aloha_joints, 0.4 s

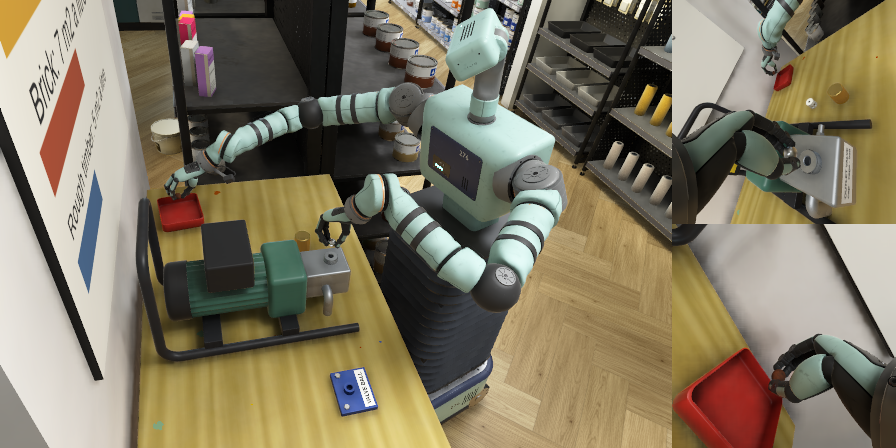R joints 55 60 -43 66 51 -46 43, 697 -447 88, 28 -20 -94, 95 -5 29, 13, tips 13 29 104, 20 54 105, 5 55 104. L joints 77 47 -52 113 93 -85 45, 481 25 196, 7 4 -100, -54 84 0, 12, tips 13 -27 104, 20 -52 105, 5 -51 105. Torso joints 223. Base. Camera 982 738 963, -45 -63 -63, -85 53 7
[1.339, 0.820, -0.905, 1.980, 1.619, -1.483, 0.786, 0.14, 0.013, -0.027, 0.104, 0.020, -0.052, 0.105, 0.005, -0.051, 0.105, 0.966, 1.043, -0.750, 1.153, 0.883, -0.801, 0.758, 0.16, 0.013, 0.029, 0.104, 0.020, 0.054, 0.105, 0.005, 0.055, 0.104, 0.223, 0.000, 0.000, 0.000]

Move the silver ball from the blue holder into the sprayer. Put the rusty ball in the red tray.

[1.335, 0.825, -0.903, 1.983, 1.619, -1.481, 0.784, 0.00, 0.014, -0.038, 0.101, 0.020, -0.046, 0.104, 0.005, -0.046, 0.103, 0.965, 1.042, -0.748, 1.162, 0.878, -0.810, 0.768, 0.00, 0.015, 0.038, 0.101, 0.019, 0.049, 0.104, 0.005, 0.053, 0.104, 0.223, 0.000, 0.000, 0.000]
